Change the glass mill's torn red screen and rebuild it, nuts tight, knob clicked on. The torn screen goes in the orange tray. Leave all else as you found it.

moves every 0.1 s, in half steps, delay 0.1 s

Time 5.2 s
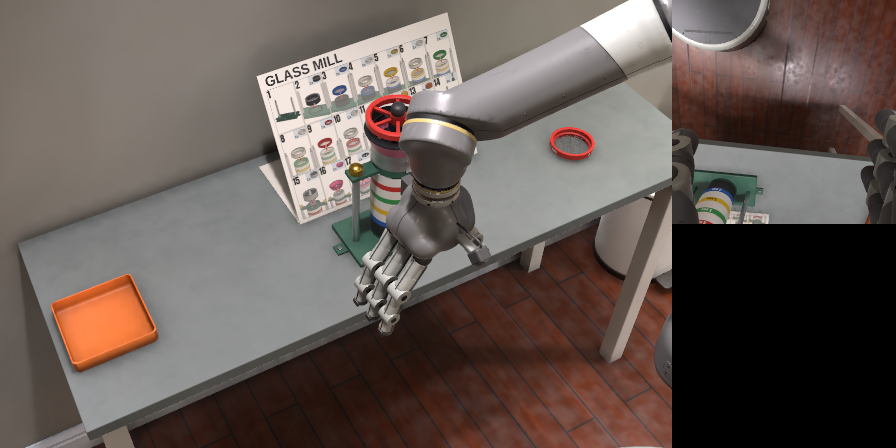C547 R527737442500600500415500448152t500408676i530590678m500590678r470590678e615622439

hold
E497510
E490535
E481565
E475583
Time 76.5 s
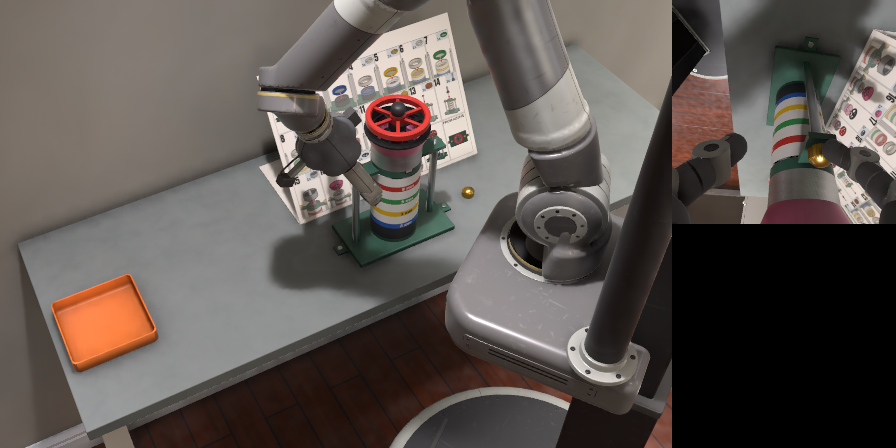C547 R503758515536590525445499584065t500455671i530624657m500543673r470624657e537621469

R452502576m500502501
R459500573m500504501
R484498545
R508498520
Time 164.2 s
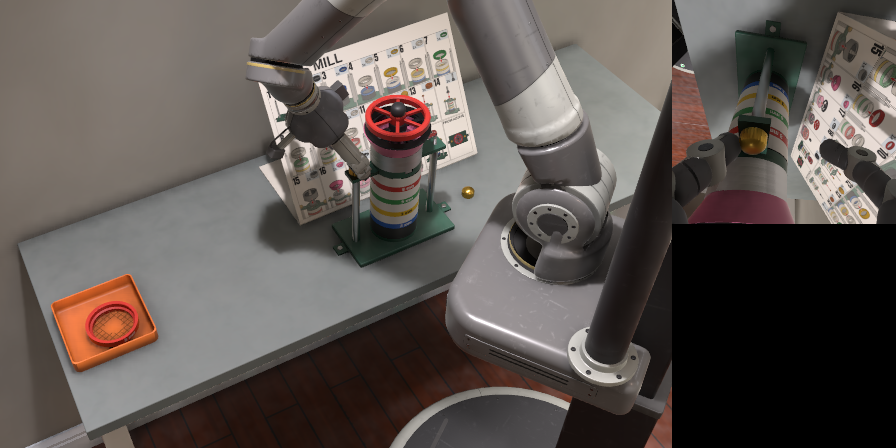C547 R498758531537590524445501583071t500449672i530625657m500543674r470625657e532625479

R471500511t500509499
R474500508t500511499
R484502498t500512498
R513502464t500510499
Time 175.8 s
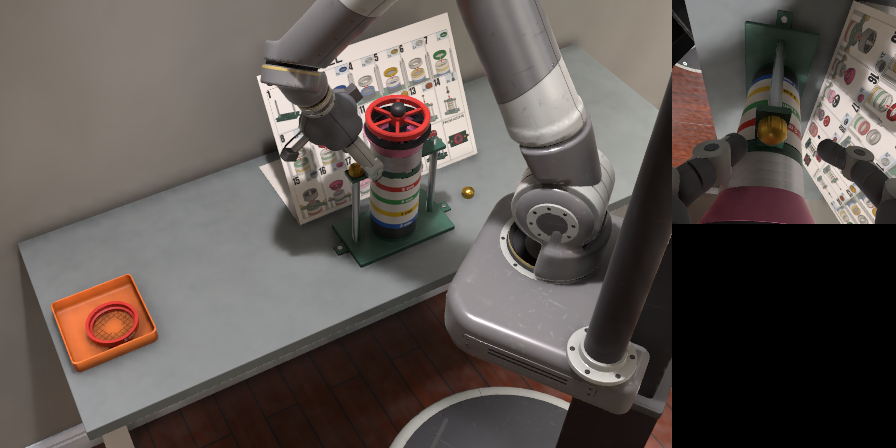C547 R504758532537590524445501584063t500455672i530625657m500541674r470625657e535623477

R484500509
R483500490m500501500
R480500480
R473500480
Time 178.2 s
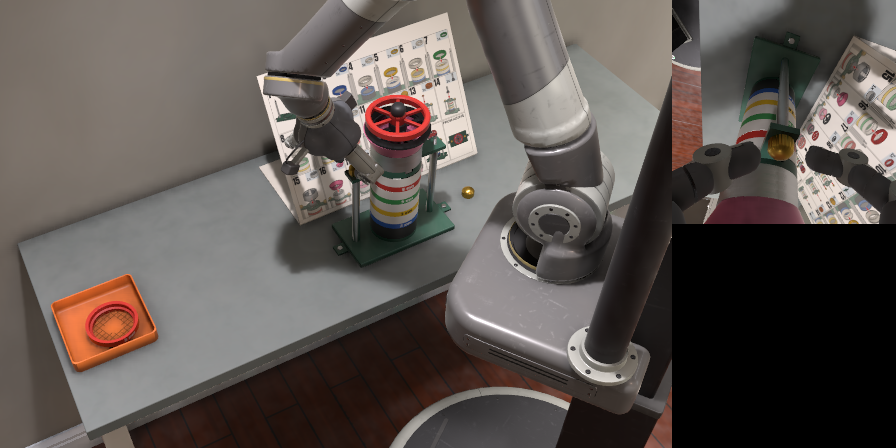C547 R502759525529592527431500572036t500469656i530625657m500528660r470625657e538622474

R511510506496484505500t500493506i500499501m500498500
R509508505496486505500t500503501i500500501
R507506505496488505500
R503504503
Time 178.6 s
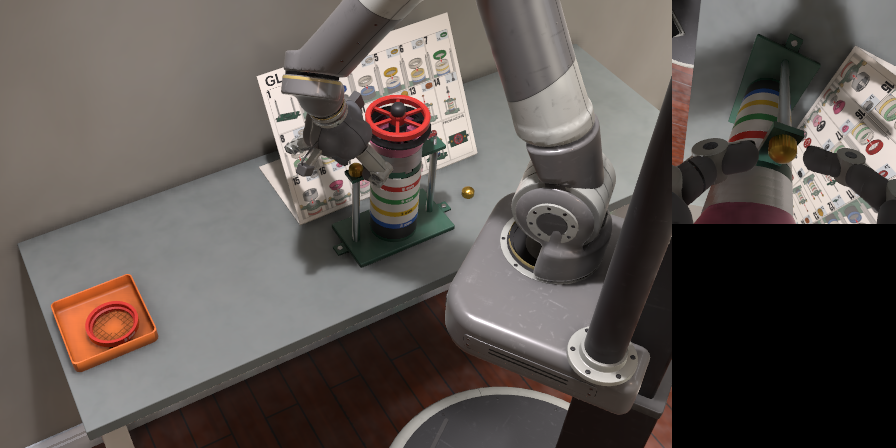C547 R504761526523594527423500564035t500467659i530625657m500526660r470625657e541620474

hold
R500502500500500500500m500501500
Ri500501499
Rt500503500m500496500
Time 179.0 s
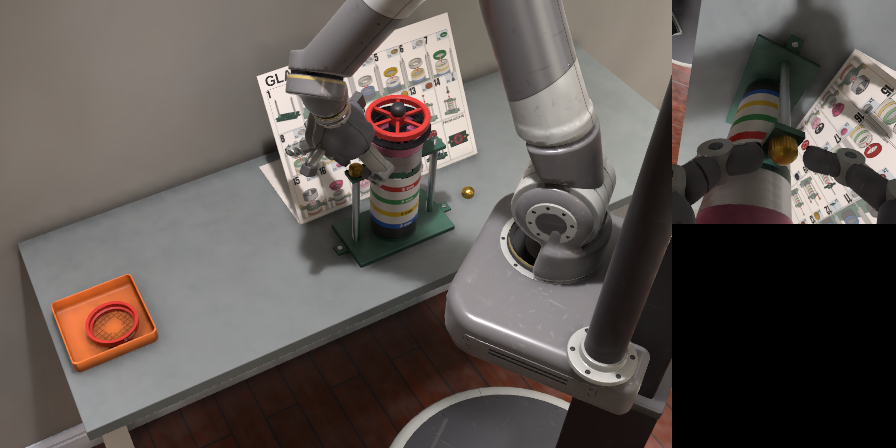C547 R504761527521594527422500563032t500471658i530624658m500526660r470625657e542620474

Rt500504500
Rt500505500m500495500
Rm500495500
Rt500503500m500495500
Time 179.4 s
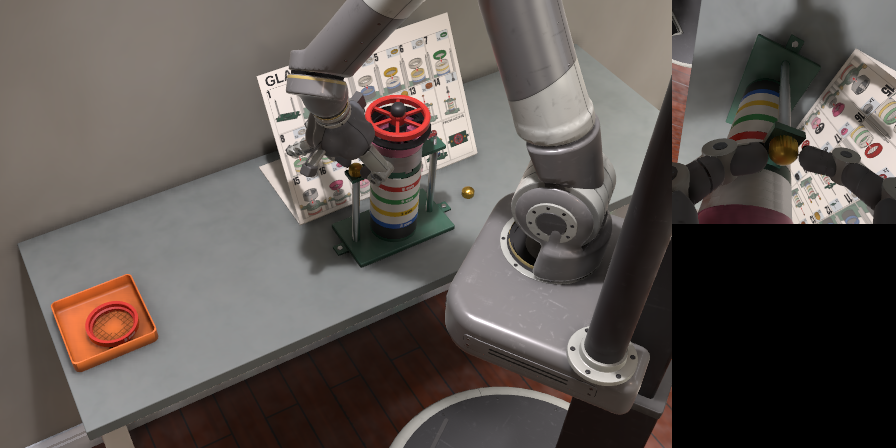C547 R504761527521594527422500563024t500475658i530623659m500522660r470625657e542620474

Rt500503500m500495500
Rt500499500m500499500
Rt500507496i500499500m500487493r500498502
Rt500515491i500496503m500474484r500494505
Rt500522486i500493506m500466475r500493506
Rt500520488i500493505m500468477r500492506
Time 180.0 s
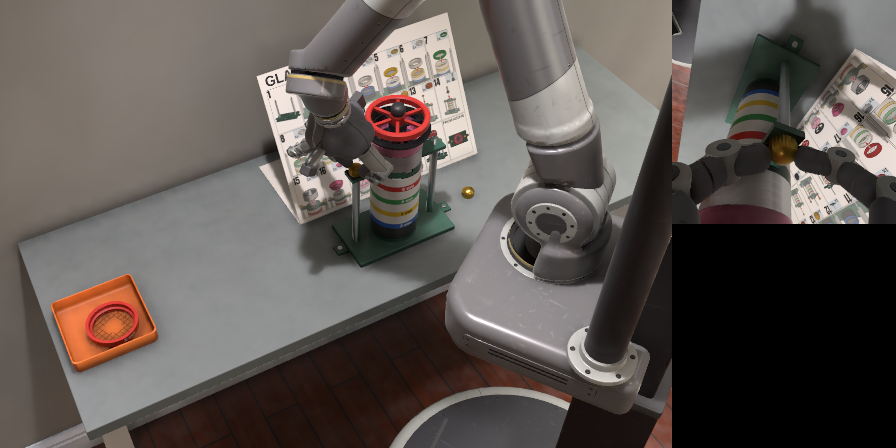C547 R504761527521594527422500563017t500478657i530619662m500518659r470623659e542620474

Rt500522487i500495504m500465476r500492506
R500498500500502500500i500495503r500492506
R500500500500514500500i500494504r500492505
R502500501500528500500r500492505
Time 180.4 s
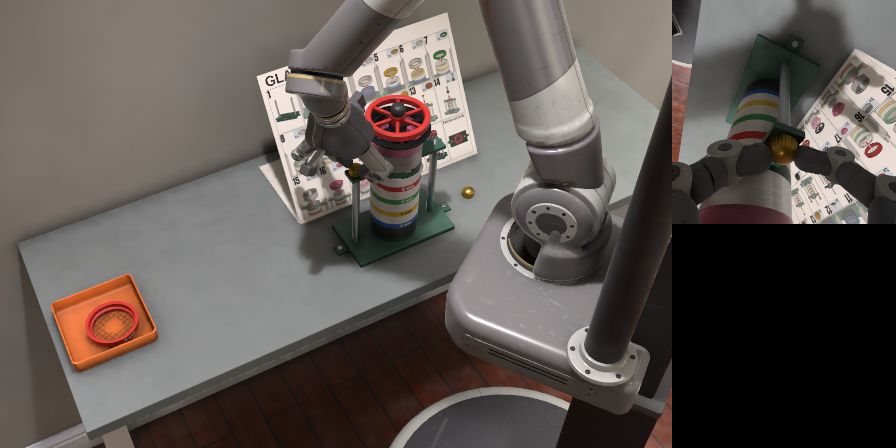C547 R504761527522594527423500563017t500478658i530611668m500518660r470613666e542620474

R502500501500534500500i500494504r500492505
R502500501500534500500m500465474r500492505
R502500501500534500500r500492504
R502500501500534500500
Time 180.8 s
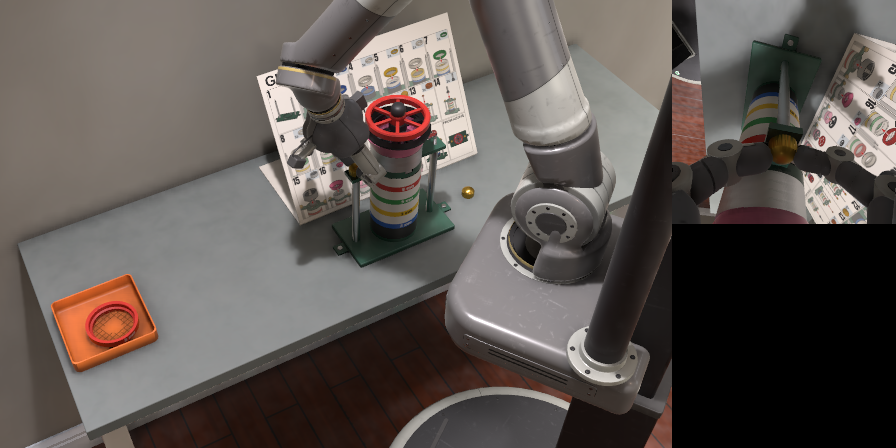C547 R504761527527594521439500580017t500478658i530605672m500518660r470604672e539622476

R502500501500534500500i500500499
R502500501500536500500i500501499r500496502
R502500501500536500500i500499500
R503500499500536500500i500496502
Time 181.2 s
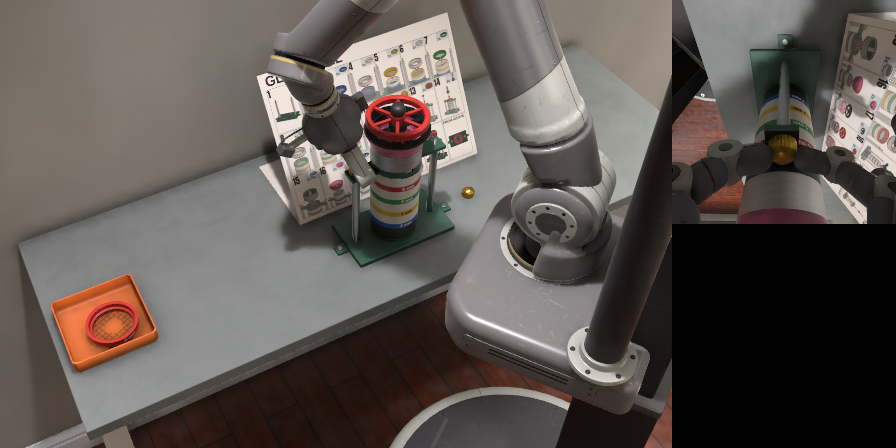C547 R504761527532594513462500593016t500478658i530603673m500518660r470598675e536623478

R503502499500536500500
R501500498500534500500
R501500498500520500500i500497501
R503502499500508500500
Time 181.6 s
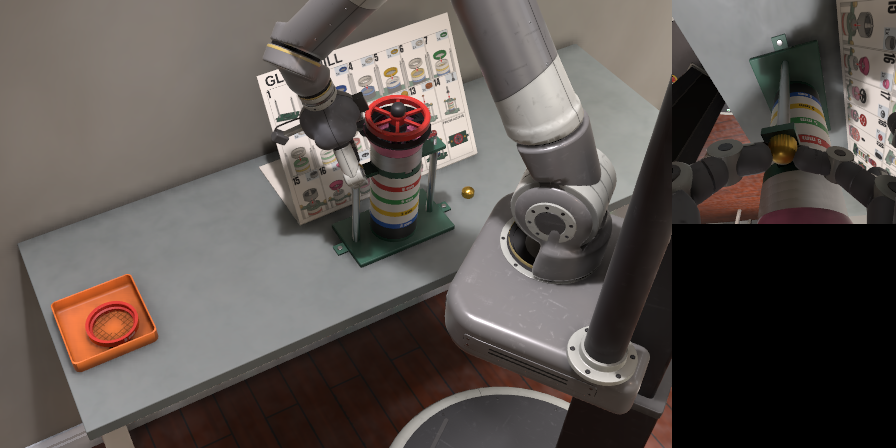C547 R504761526534594504487500599016t500478658i530600674m500518660r470595677e534625480

Ri500497501
Ri500497501
Rt500517490i500498501m500472482
Rt500506497i500501500m500489495
R503502499502504501500t500499500m500500501
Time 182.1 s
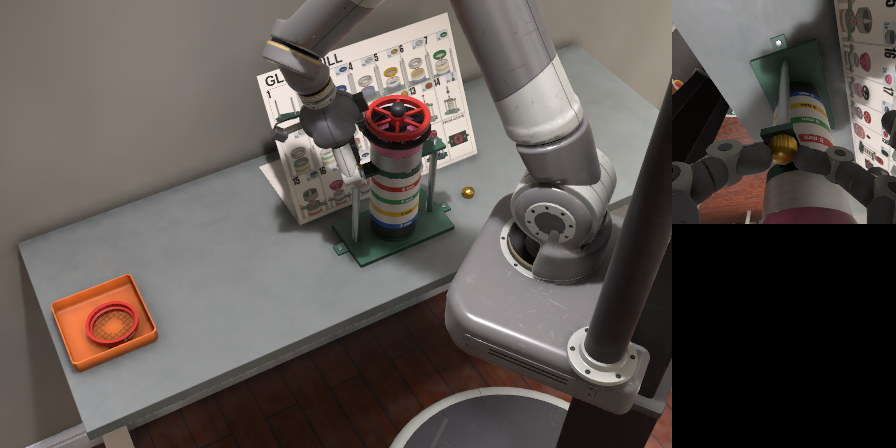C547 R504761526534594503490500599016t500478658i530595676m500518660r470595677e533625481

Rt500498500m500502500
R501500498t500496500m500503500
R493492495t500495500m500504500
R486484493t500491500i500513492m500510500r500515492
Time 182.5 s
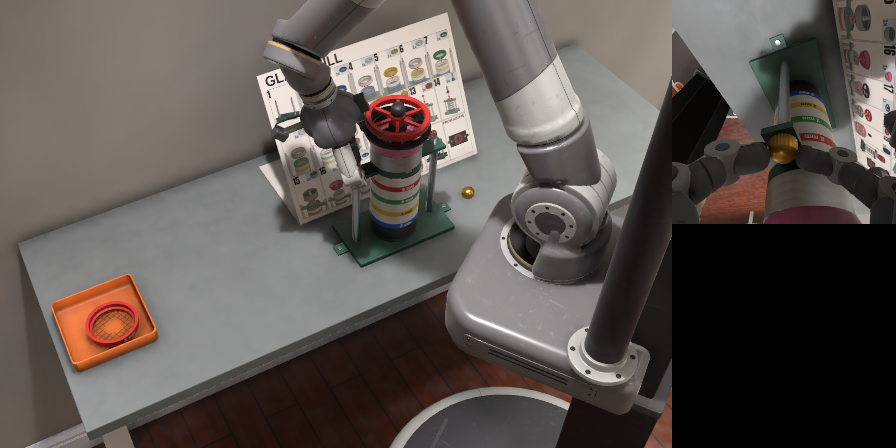C547 R504761526534594503492500600022t500475658i530597675m500521660r470595677e534625480

R480480495500502500500t500494500i500520488r500522487
R480482501499508502500i500522486m500506500r500522486
R487502519499520504500t500499500i500515489m500501500r500515489e493508521
R497526539499536504500i500508493r500510492e481520540
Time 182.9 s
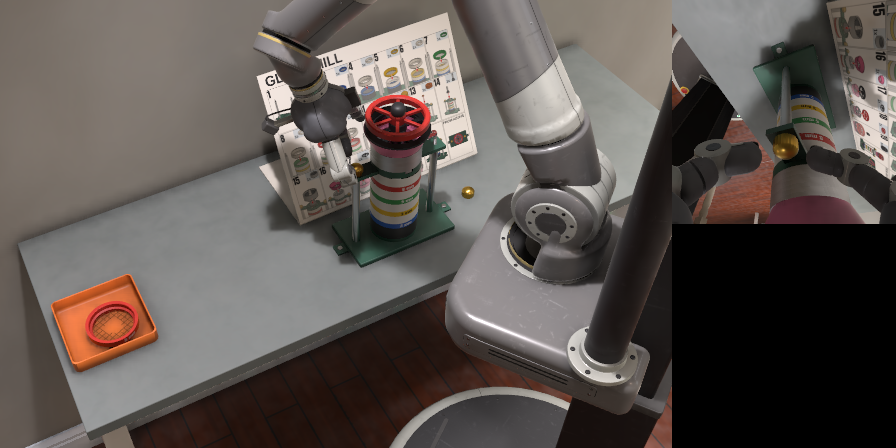C547 R500757526533594501496500600037t500469658i530618663m500529660r470616664e534625479

R504552561500552506500i500505496r500507494
R510566574503564510500
R525570585505570510500
R544578586505574510500i500502498r500501499
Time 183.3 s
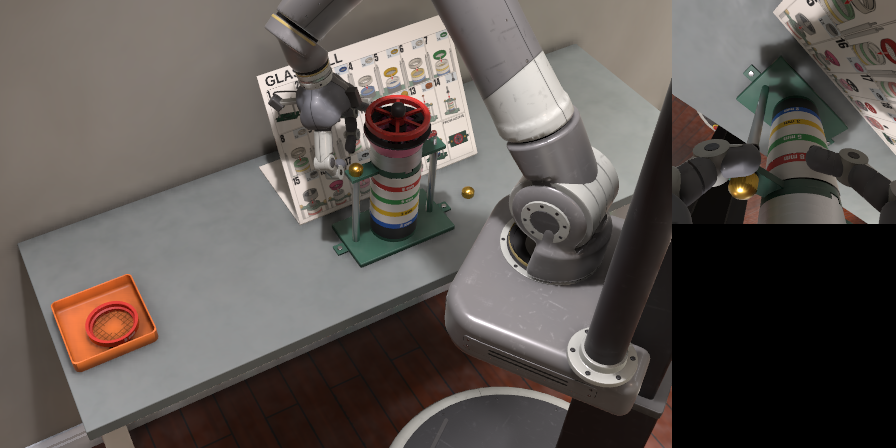C547 R501768539526596489538500592036t500469656i530623658m500528660r470624658e528631490

R552552580509576510500
R566532570512578508500
R583520566512578508500
R593512561513576507500
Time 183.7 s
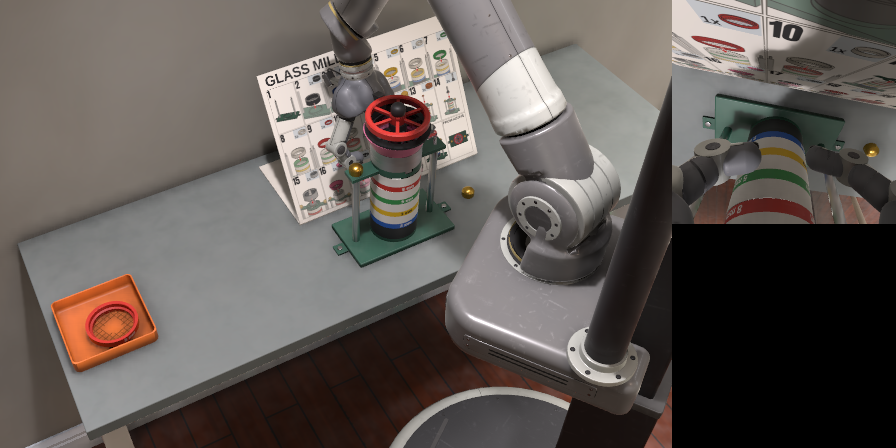C547 R513779556512598483584500555036t500469658i530624657m500528660r470624657e528638504

R599508550513574505500
R602512536512576502500
R599522520513576500500
R595532506513574500500
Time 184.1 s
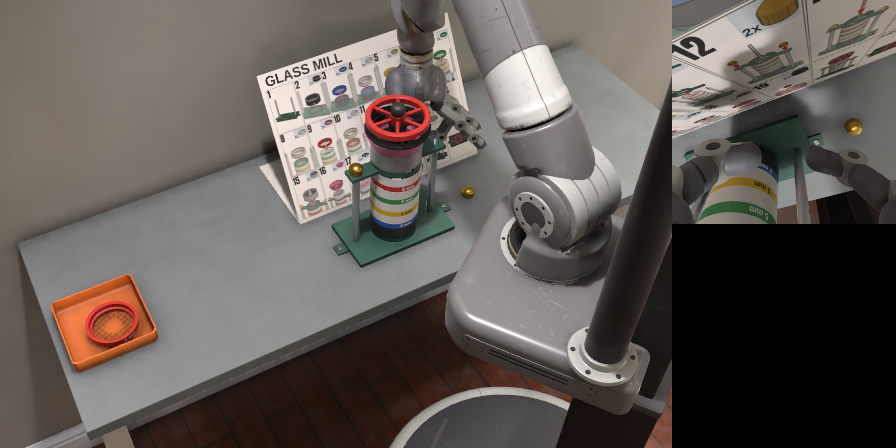C547 R535782566500599488600500498036t500469658i530624657m500528660r470624657e536638510

R593540489511574498500e526500518
R589544477510572495500
R575544474508562494500
R561538473506550494500
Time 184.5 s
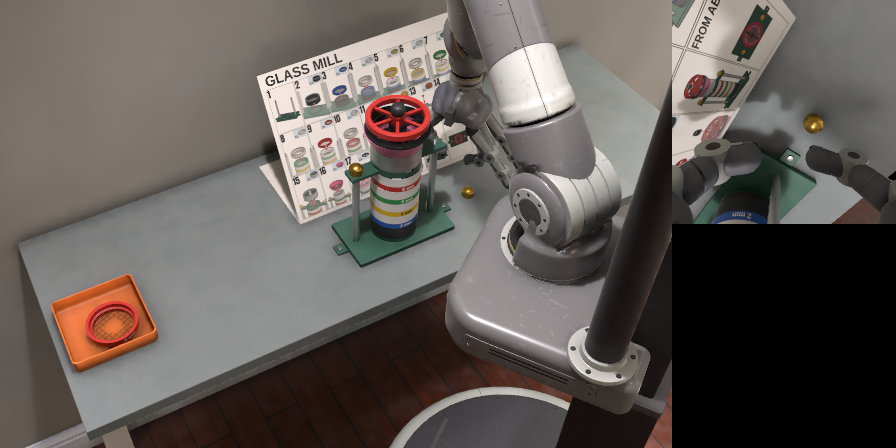C547 R555791563497600497583500444036t500469658i530624657m500528660r470624657e541638515

R542528479504534495500
R524516485503520497500
R509508493
R501502498501502498500
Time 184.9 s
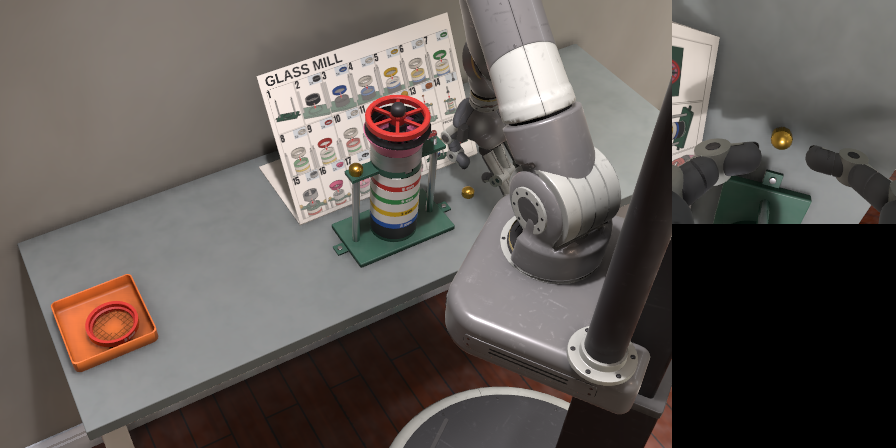C547 R563797559499600500567500426036t500469658i530624657m500528660r470624657e543640518

hold
hold
R493512495
R488524492
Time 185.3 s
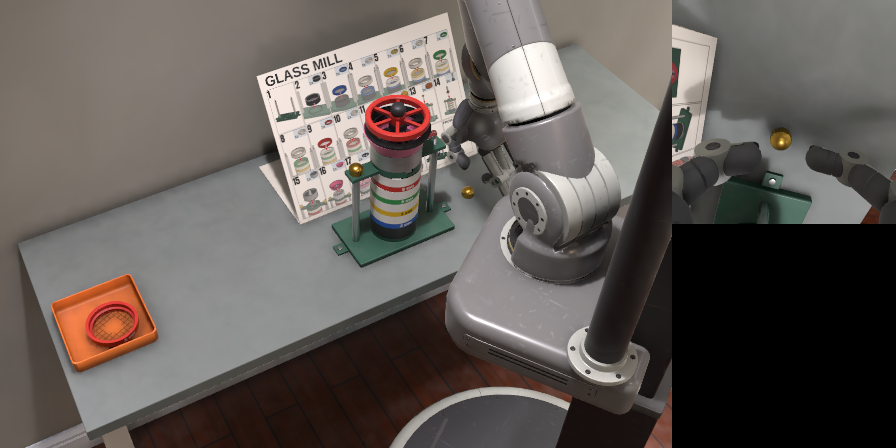C547 R563797560500600500567500426036t500469658i530624657m500528660r470624657e543640518

R489534490
R492536493
R495532496
R498526499
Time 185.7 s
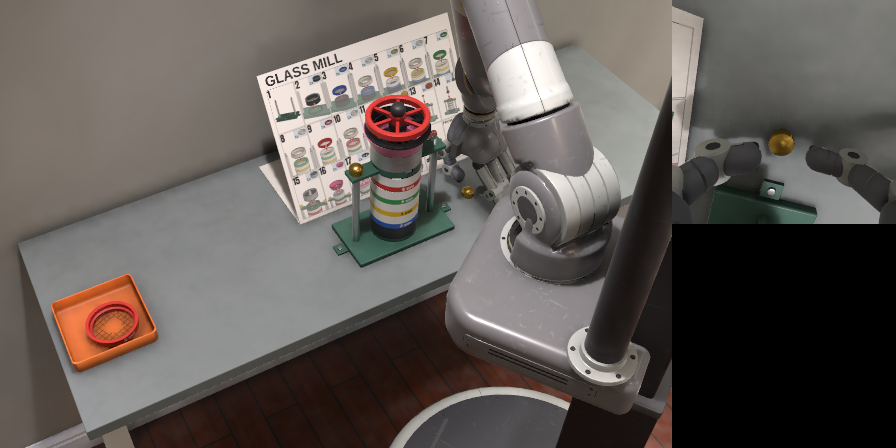C547 R561805558500600500567500426036t500469658i530624657m500528660r470624657e542644522

R500514500
hold
hold
hold
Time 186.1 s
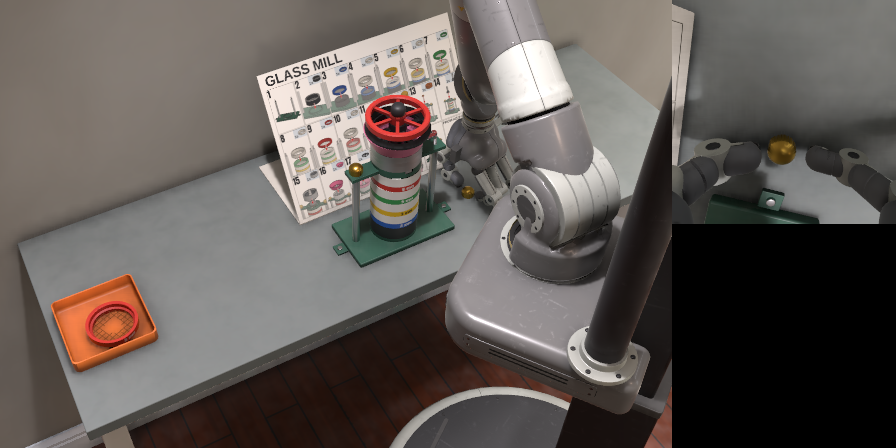C547 R561807558500600500567500426036t500469658i530624657m500528660r470624657e543647525

hold
Rt500508500m500491500
Rt500512500m500488500
Rm500488500
Rt500509500m500494499
Rt500495500m500499499
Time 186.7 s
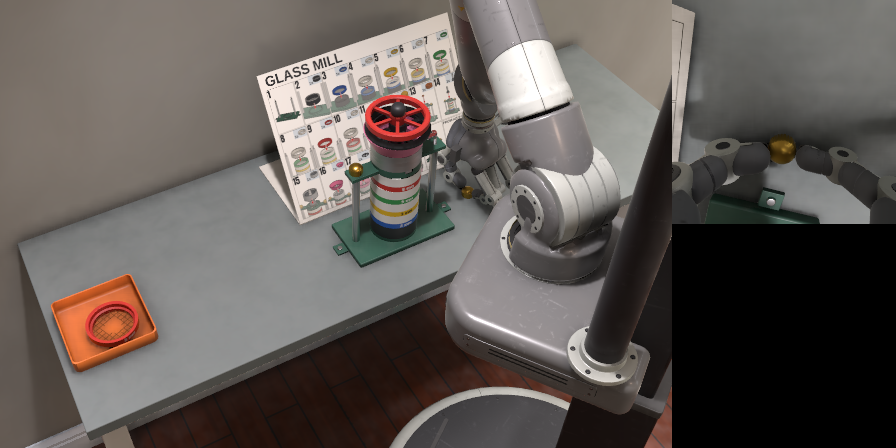C547 R561807558500600500567500426018t500478658i530624657m500519661r470624657e543646525

Rt500496499i500499501m500496498r500499501
Rt500498497i500494505m500493496r500494505
Rt500502498i500493506m500493497r500493506
Rt500504499i500492506m500494498r500492506
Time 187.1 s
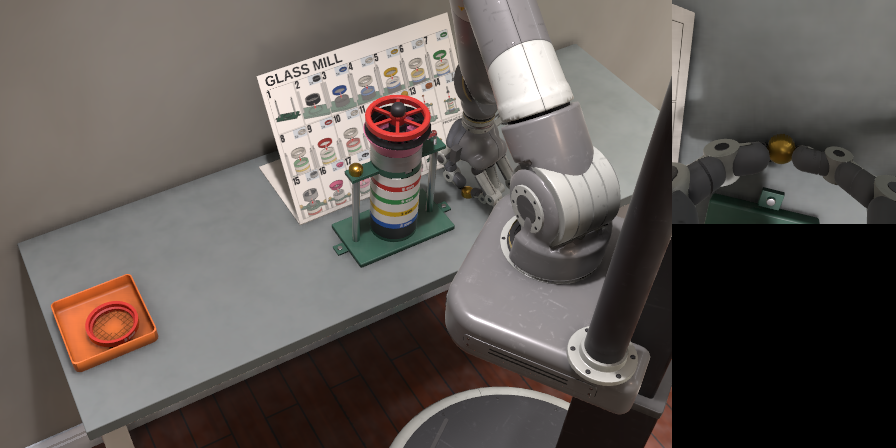C547 R561807558500600500567500426017t500476657i530623658m500516659r470623658e543646525

Ri500492506m500494498r500492506
Rt500505498i500492506m500493497r500492506
Rt500506498i500492505m500492497r500492505
R500496500i500492505r500492505
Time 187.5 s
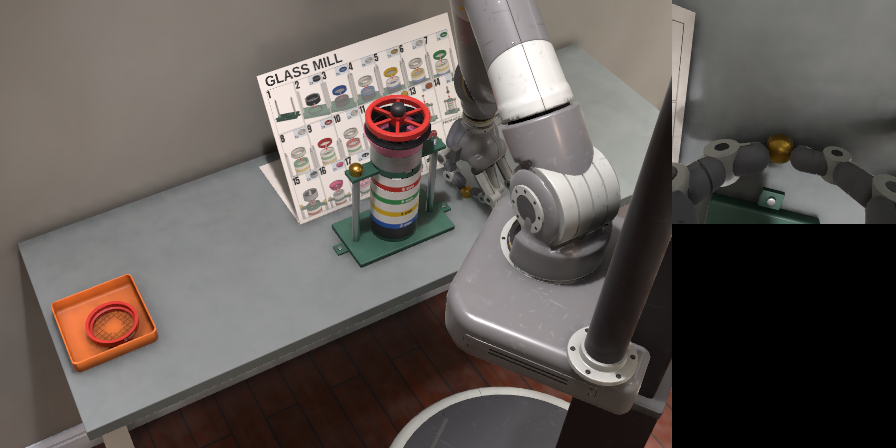C547 R561807558500600500567500426017t500476658i530613666m500515660r470613666e543646525

R500488500i500492505r500492505
R500474500i500492505m500491496r500492505
R501456498i500492505r500492505
R495434496500498500500i500494503r500492504
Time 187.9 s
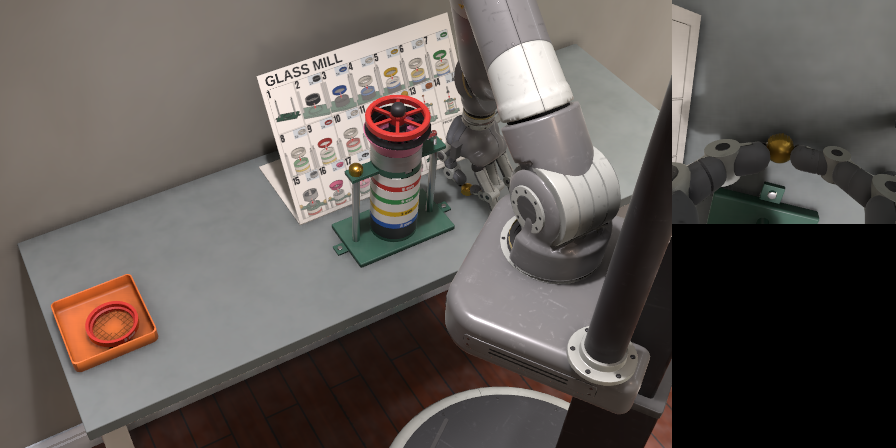C547 R561804558500600500567500426016t500476658i530604672m500516660r470604672e543644522

R486410491500496500500e491444425
R478394486500494500500e496436405
R471384481498492499500i500497501r500497501e502436393
R467384480498490499500
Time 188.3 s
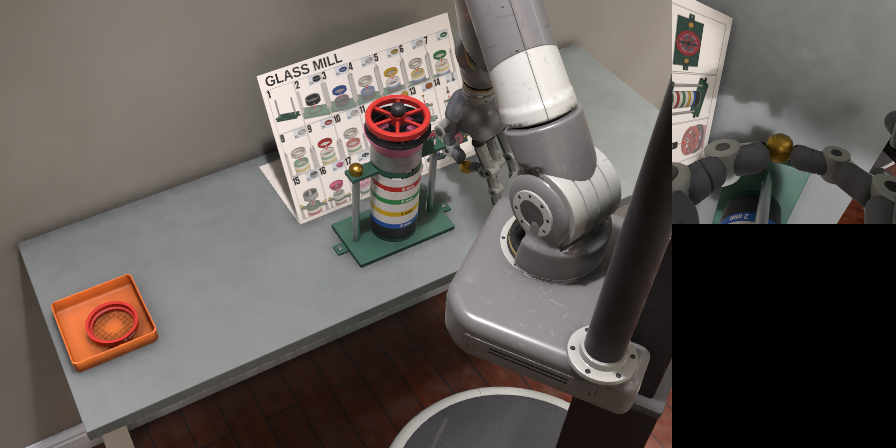C547 R558785556500600501569501428016t500476658i530598675m500515660r470596676e541632506

R467388480498490499500
R469402480498490499500
R472424484
R468454482498496499500
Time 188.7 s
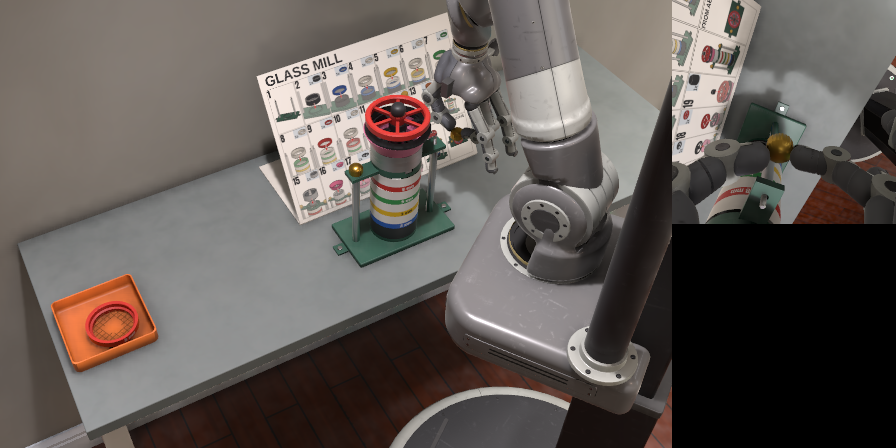C547 R551761551499600501575501433016t500476658i530595676m500515660r470594676e549620482

R459484477
R458502474
R467506480
R481504489
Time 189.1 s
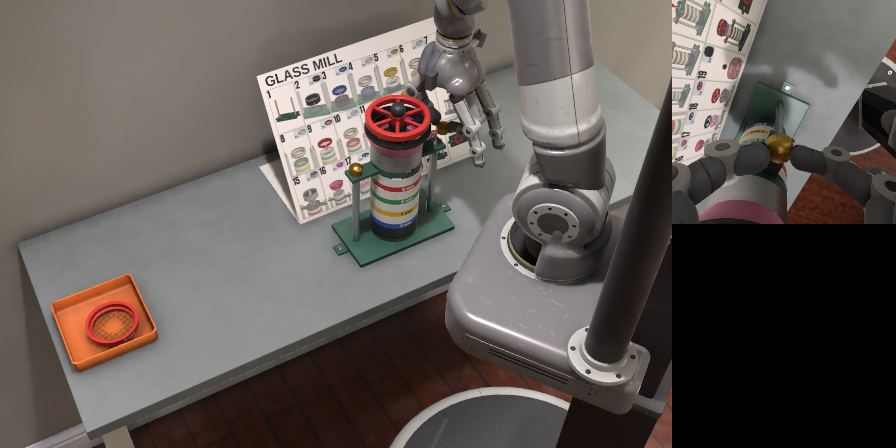C547 R543755546500600500576500435016t500476658i530595676m500515660r470594676e553617476

R491502495
hold
hold
hold
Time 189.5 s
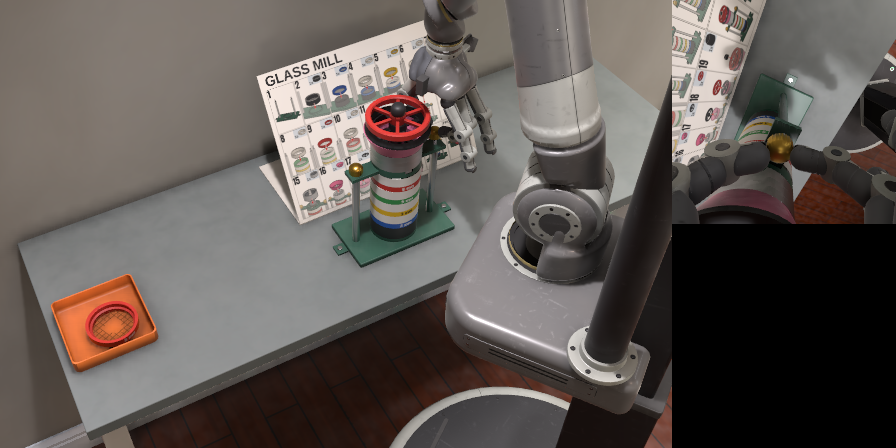C547 R540756545500600500576500435016t500476658i530595676m500515660r470594676e552617475

R503502499
R503504497
R503506499
R502506501
R500506500
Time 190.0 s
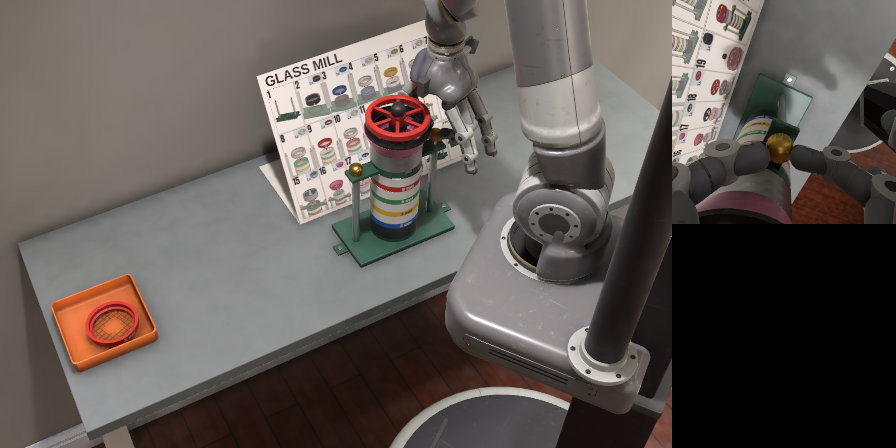C547 R541757544500600500576500435016t500476658i530595676m500515660r470594676e552618475

R500504500
R500504500
R500504500
hold
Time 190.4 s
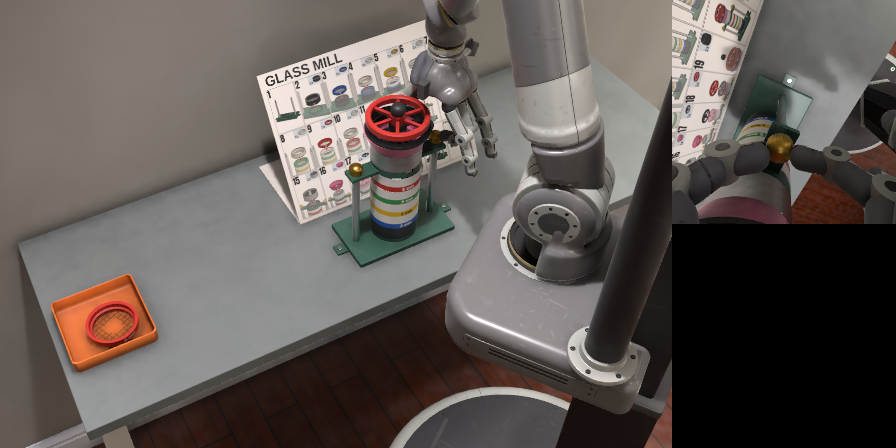C547 R541758544500600500576500435016t500476658i530595676m500515660r470594676e551618476

hold
hold
R500502500500502500500
R500506500500504500500
R500506500500508500500
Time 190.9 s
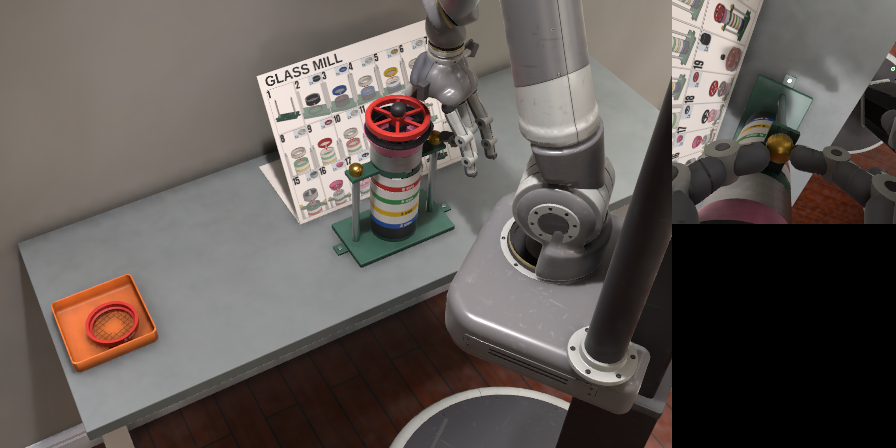C547 R541758544500600500575500434016t500476658i530595676m500515660r470594676e550618476

R500504500500512500500
R500504500500518500500
R498504499500524500500
R498504499500526500500
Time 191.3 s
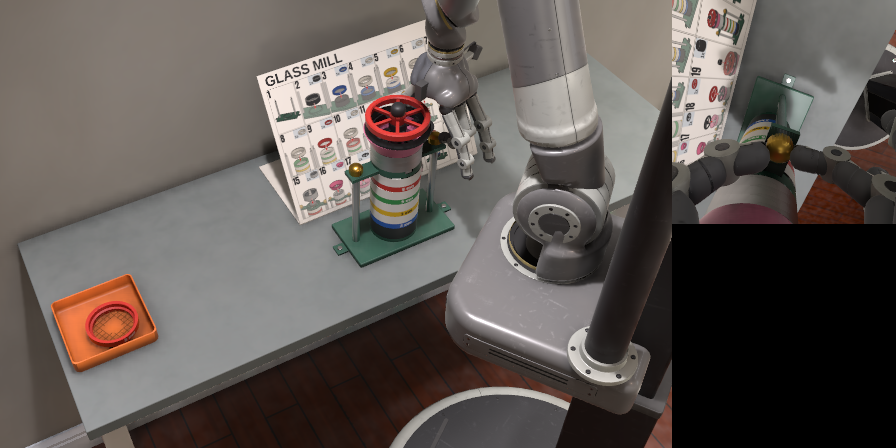C547 R541759544499600500569500427016t500476658i530595676m500515660r470594676e549618476

R500504500500524500500
hold
R500504500499504497500
hold
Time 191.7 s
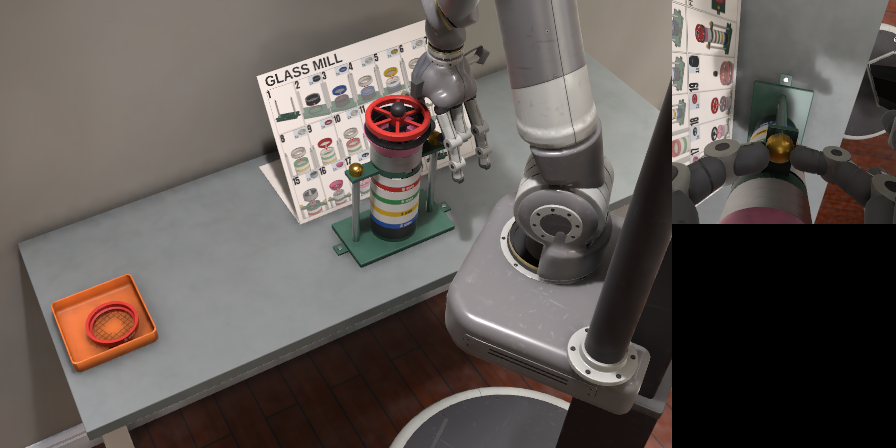C547 R540759544499600500557501418016t500476658i530595676m500515660r470594676e548618476

R500504500500500500500
hold
Rt500504498m500493496
R500504500500502500500t500501499m500498499
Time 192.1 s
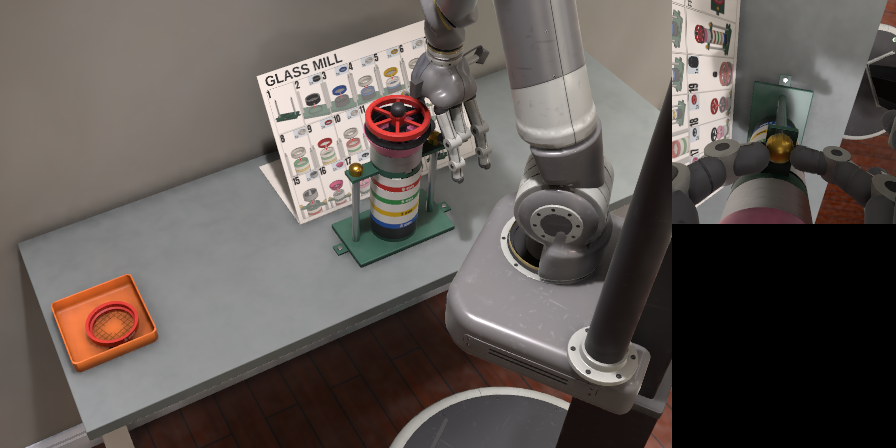C547 R540759544500600500557500418016t500476658i530595676m500515660r470594676e548619476

Rt500499500m500501500
R500504500500502500500t500498500m500502500
R500502500t500496500m500504500
R504498501496500505500t500495500m500505500
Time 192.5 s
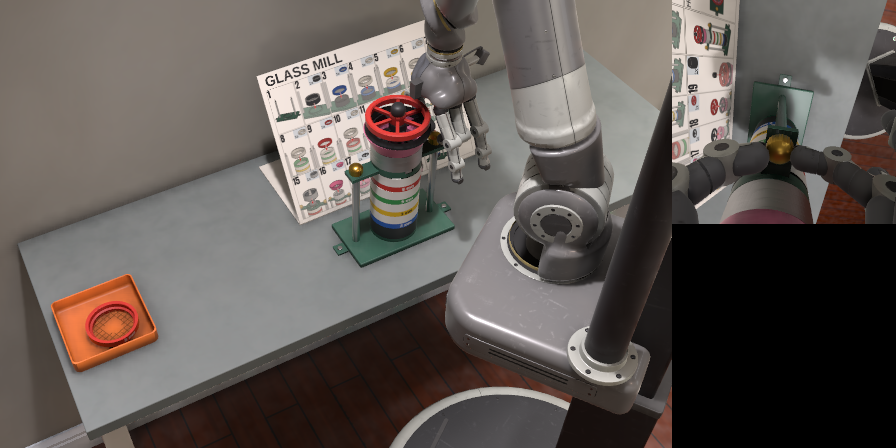C547 R540759544500600500556500417017t500475658i530595676m500516660r470594676e548619476

R508496503492498510500t500488501i500514492m500514500r500514493
R509496505490500516500t500487506i500520489m500521508r500517491
R508496507488500517500t500484514i500522486m500522514r500521488
R510496508488500517500t500488512i500517488r500517488
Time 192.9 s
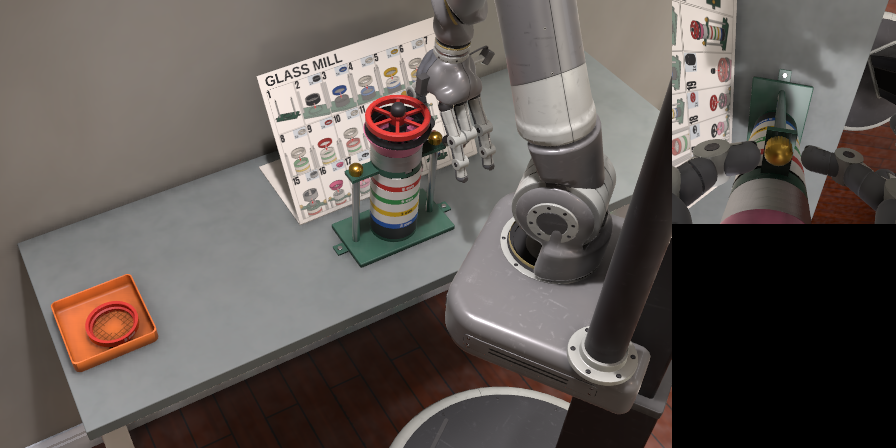C547 R541759545493600495556500417039t500466659i530606671m500528662r470604671e549619479

R510498508487502519500i500510492r500513490
R512498508489502519500i500507495r500508493
R513500511489500519500r500505496
R511500510487500519500
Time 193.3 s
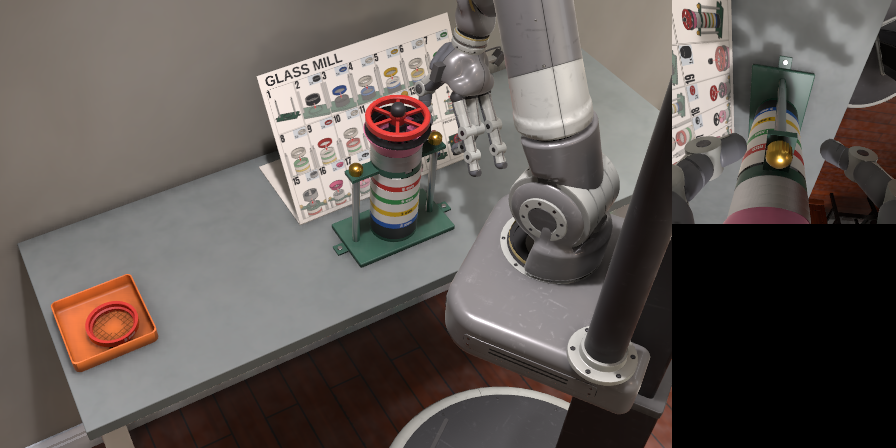C547 R543758546480597486555500417067t500454672i530623659m500544674r470622659e549621487

R511500510487502519500t500501499r500501499
R510500508490502517500i500501499
R505500510493500514500
R484498533i500502498r500503497
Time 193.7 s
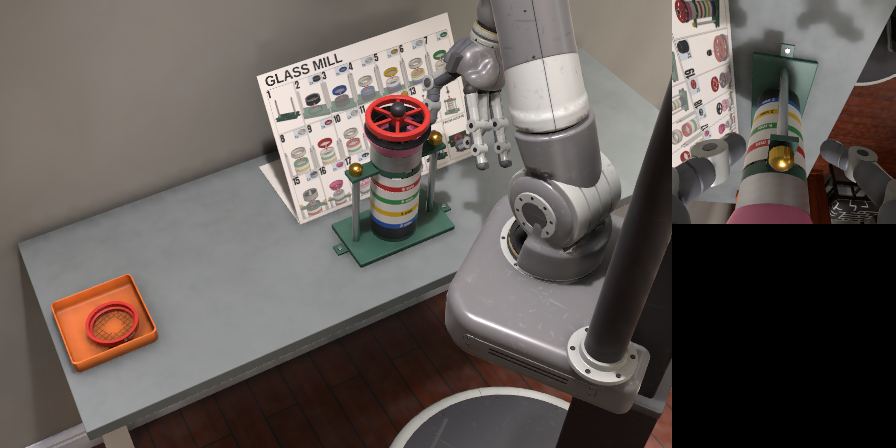C547 R546758548466592478555500416067t500454672i530623659m500544674r470623659e550625496

R464494553
R465496532498500499500
R477500500
R487498483i500503497
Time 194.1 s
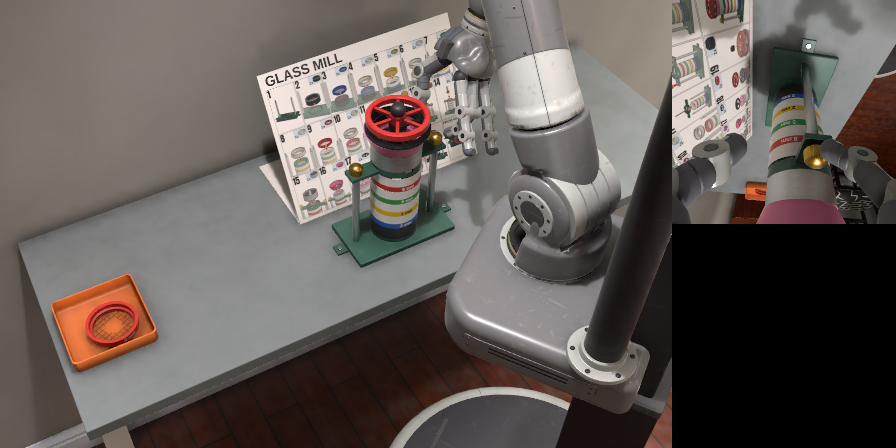C547 R540757556464590475555499417066t500454671i530623659m500544674r470622660e546628502

R486498474r500504496
R481500476
R476502483m500497500
R474502491m500495500r500503497
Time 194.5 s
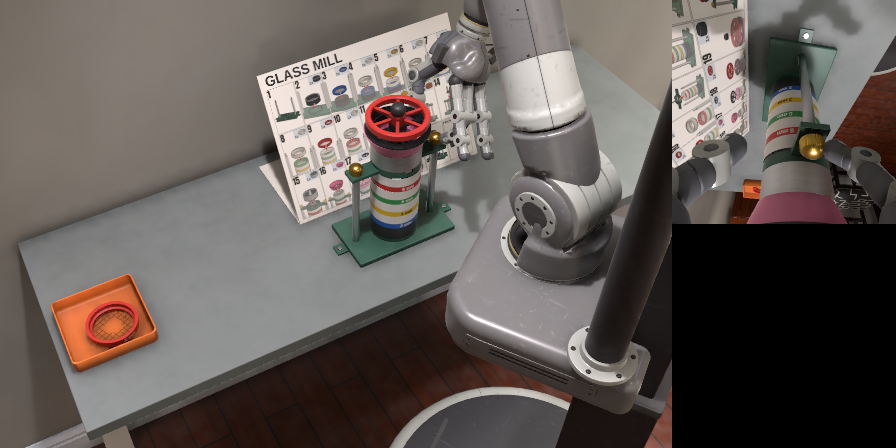C547 R538757552464590476555500417069t500454671i530622659m500547674r470622659e546627499

R472500496
R479500494m500492499
R490502488m500492499
R518504468m500493499
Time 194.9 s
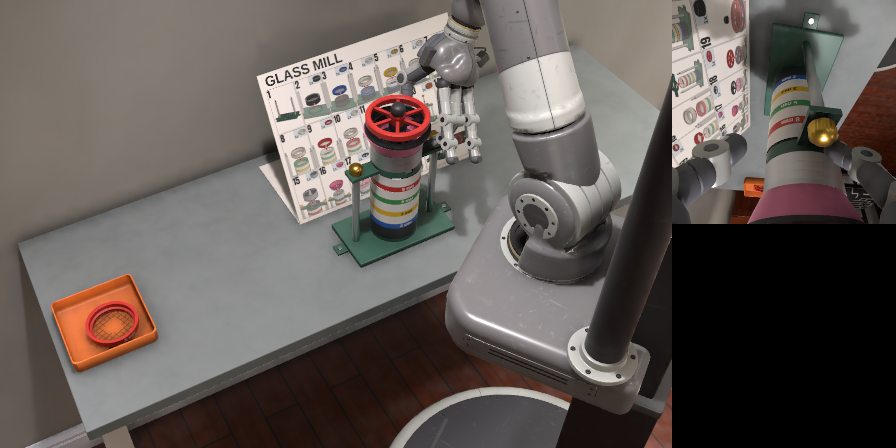C547 R532757550464590475555499417068t500454671i530622659m500546674r470621660e545626497

R543506452m500499500r500503497
R544502441m500502501
R534498442m500503501
R521498465500500500500m500503500r500503497
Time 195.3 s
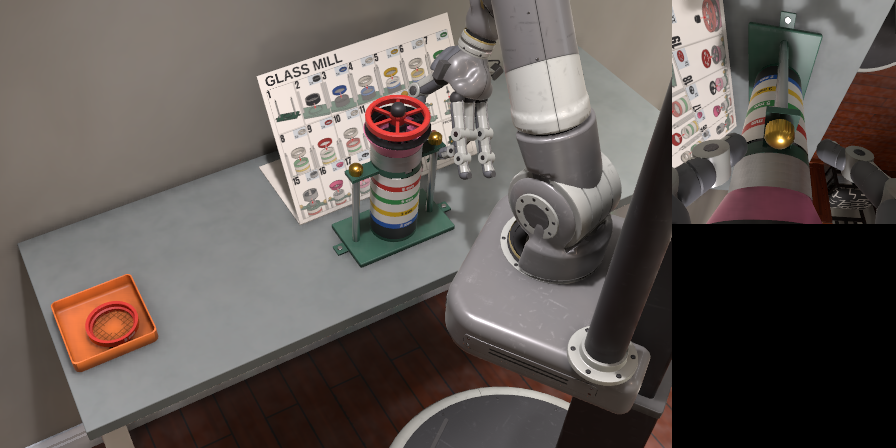C547 R539758541463590476555500416063t500455671i530622659m500541673r470621661e550623492

R516500491
R517500510
R520500520r500503497
R527502518t500505499
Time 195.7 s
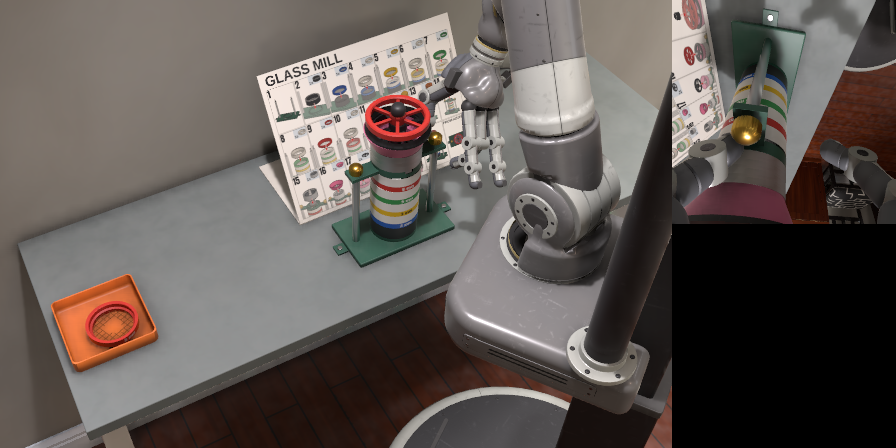C547 R542758537463590476555501417069t500451672i530622659m500543673r470619662e553621490

R532502511r500503497
R532502499t500508499r500506494
R529502489t500510499r500507494
R525502490t500511498
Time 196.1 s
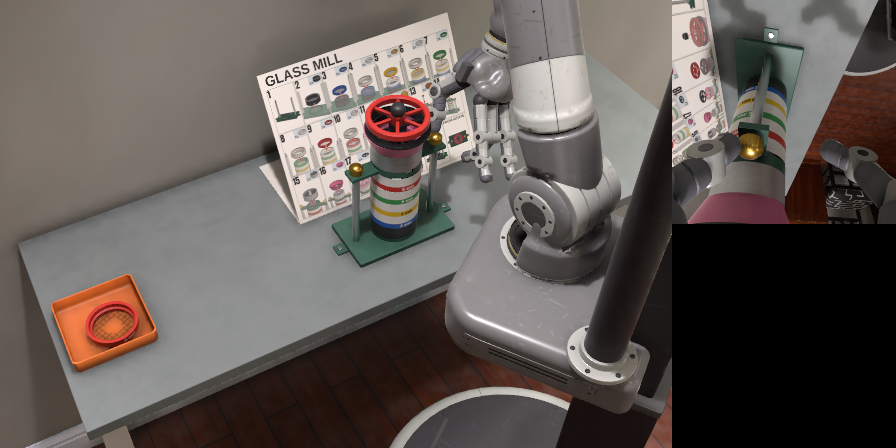C547 R548757540463590477555501416072t500448672i530622659m500544673r470618663e553622493

R515502501t500511498r500503497
R487504536t500509499r500503497
R458502570t500503500
R448500581t500497501r500503497
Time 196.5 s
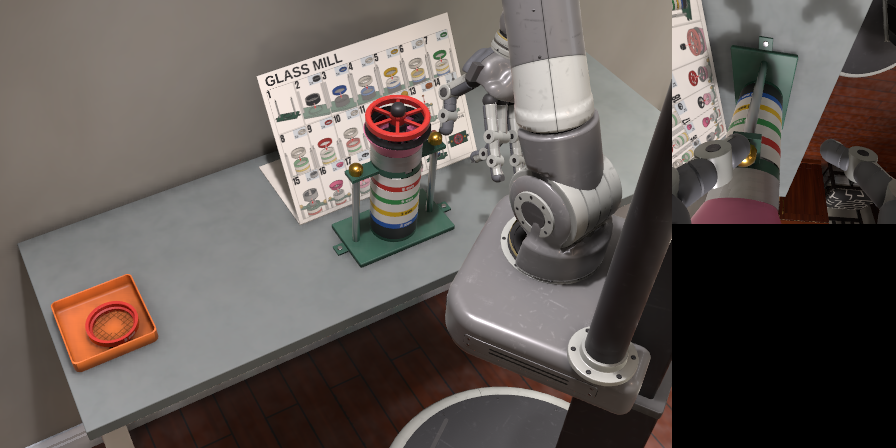C547 R550758542463590477555501416062t500458670i530622659m500544673r470621661e553623495

R452496568t500495501r500505496
R464496534
R478498503
R487500483
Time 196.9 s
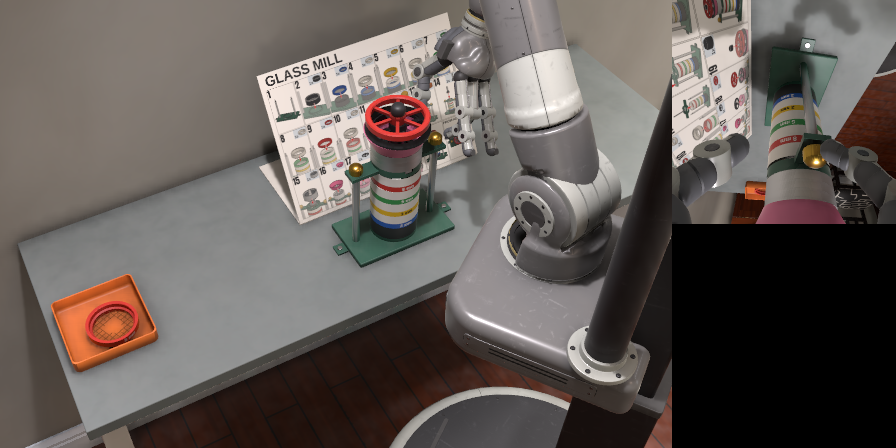C547 R540757556464590475555499416064t500456671i530622659m500544673r470622660e546629502

R486500474t500499500
R483498477m500497500
R476500483
R473502492m500496501
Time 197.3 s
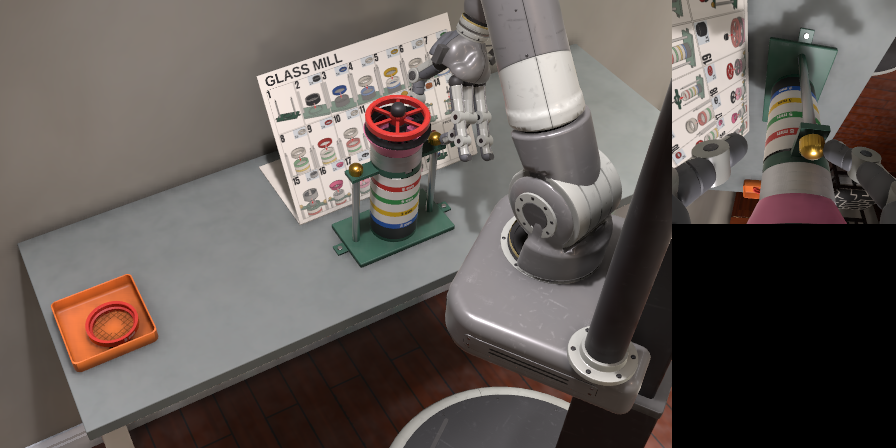C547 R538757552464590476555500417068t500455671i530622659m500546673r470623658e546627499

R472502496m500494500
R479500494m500492500
R490500488m500491500
R517502470m500493500e522486485
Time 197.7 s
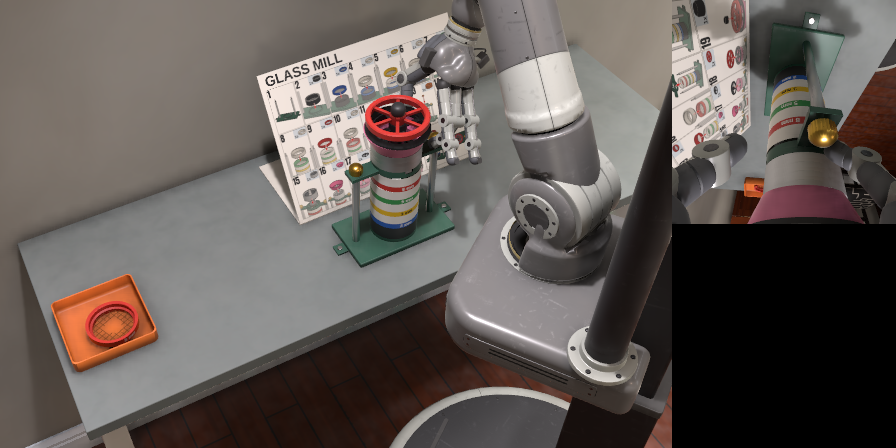C547 R532757550464590476555500416068t500455671i530622659m500545674r470623658e545626497

R541504455m500499500
R533504467m500503500
hold
hold
